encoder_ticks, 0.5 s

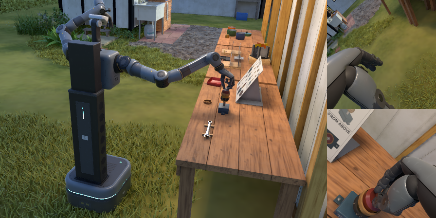R joints -39 72 66 70 50 -80 28, 157 -889 1022, -1 -1 -100, 19 -98 1, 9, tips 17 33 124, 24 56 124, 6 60 124, -14 43 56. L joints 98 70 -50 101 85 -98 52, 578 185 1252, 0 0 -100, -100 -1 0, 96, tips 17 13 122, 29 -106 123, 6 -107 125, -18 -107 121. Torso joints 568. Base. Camera -1841 -1071 1719, 87 27 -41, 31 -95 4
1605,2872,2801,2845,2620,1141,2371,9,17,33,124,24,56,124,6,60,124,-14,43,56,3160,2847,1480,3193,3018,928,2643,96,17,13,122,29,-106,123,6,-107,125,-18,-107,121,568,0,0,2048

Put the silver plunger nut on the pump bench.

1617,2878,2851,2792,2732,1162,2108,0,17,41,122,24,52,124,6,56,122,-13,42,56,3160,2847,1480,3194,3018,927,2643,96,17,13,122,29,-106,123,6,-107,125,-18,-107,121,568,0,0,2048
